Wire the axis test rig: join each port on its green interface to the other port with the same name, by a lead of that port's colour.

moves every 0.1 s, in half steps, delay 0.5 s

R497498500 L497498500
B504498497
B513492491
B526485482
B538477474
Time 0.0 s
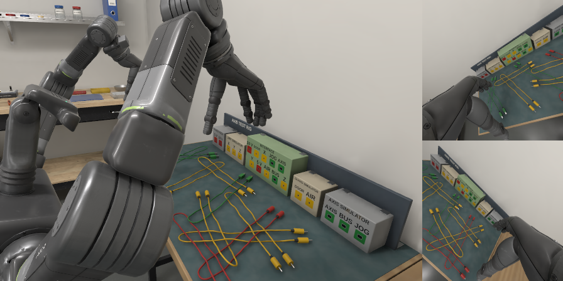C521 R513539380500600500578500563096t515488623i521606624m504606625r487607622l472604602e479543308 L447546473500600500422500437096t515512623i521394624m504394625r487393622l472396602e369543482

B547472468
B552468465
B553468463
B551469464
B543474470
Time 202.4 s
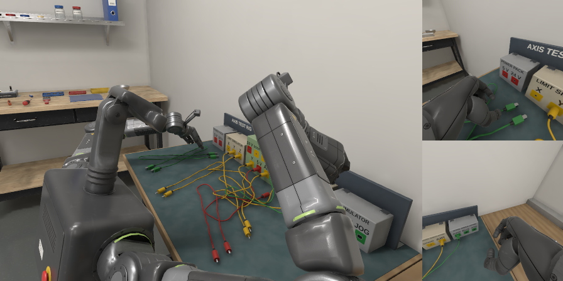C521 R559565379514588546596500470014t517526606i517567608m506544574r490541566l478539560e537567300 L491619552556582512514505401013t515473624i515434625m506456574r490460566l478461560e390593508

L503518500
hold
Lt499500500
L500502500500500500500t499497500i500502500
Lt499495500i500504500
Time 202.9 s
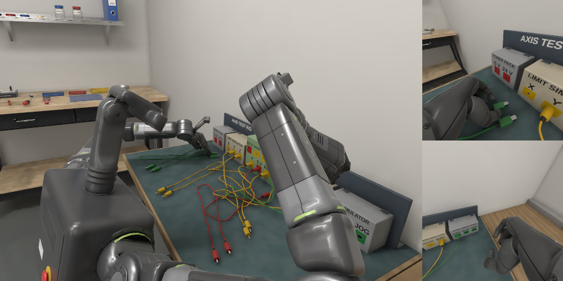C521 R559565379514588546596500470014t517526606i517567608m506544574r490541566l478539560e537567300 L501628553555582513515506401013t515473624i515434625m506456574r490460566l478461560e400593509

Li500504500
Lt499496500i500504500
Lt498496500i500504500
Lt498495500i500505500
Lt498495500i500505500
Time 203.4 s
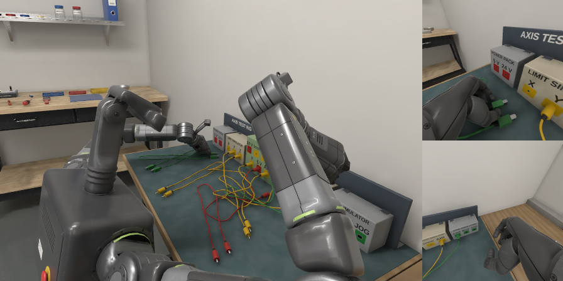C521 R559565379514588546596500470014t517526606i517567608m506544574r490541566l478539560e537567300 L502630553556582514516506401012t516472624i515434625m506456574r490460566l478461560e400594509

Lt499495498i501505498
Lt500486495i502513495m500500498r500500498l500500498
Lt501477491i504521491m500500497r500500497l501500497
Lt501475490i504522490m500500497r500500497
Lm500500497r500500497l501499497
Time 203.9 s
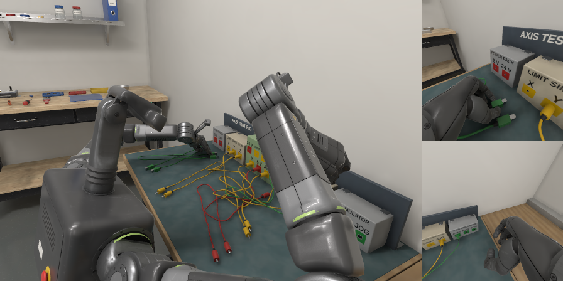C521 R559565379514588546596500470014t517526606i517567608m506544574r490541566l478539560e537567300 L502630553556582513516505401005t517468625i515440626m506456574r490460566l478461560e400594509

Lm500500497r500500497
Li501523490m500500497r500500497l500500498
Lm500500497r500500497l500500498
hold
L496488499t502477491m500500497r500499497l500499498
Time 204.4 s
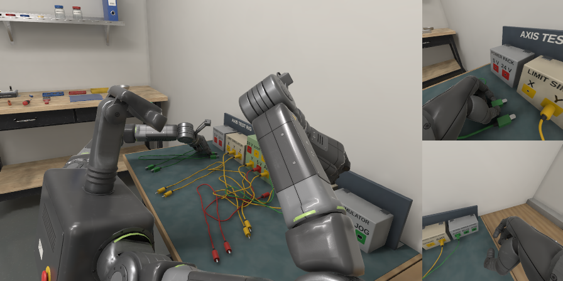C521 R559565379514588546596500470014t517526606i517567608m506544574r490541566l478539560e537567300 L502630553556582513516505401002t517466624i518442625m506456571r490460563l479461557e400594509

L494466498
L501440483494498498500t502480493i502520492m500500497l500499498
L513422457481496495500t502487496i500513495r499499498
L530428425466492494500t502490497i499511496m500499498l500499499e538462497
L545454399455490493500r500499499e551468496
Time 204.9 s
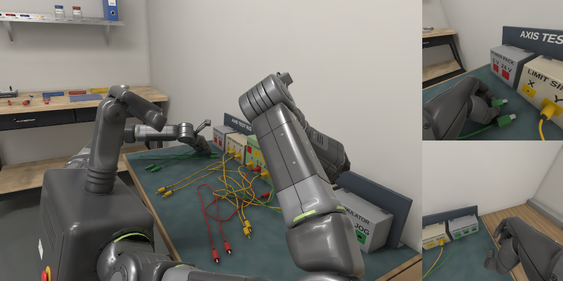C521 R559565379514588546596500471014t517526606i517567608m506544574r490541566l478539560e537567300 L502630553556582513516506401002t517465624i518441625m506456567r490460559l479460554e400594509

L554480385446488491500i501510497r500498499e556478496
L558496378437488487500t502487496i502513496e558494497
L558498378432486483500t502484495i503515495e551500496
L557506377432486480500t502482494i503518493e545508497
L556504374431484477500t502480493i503520492
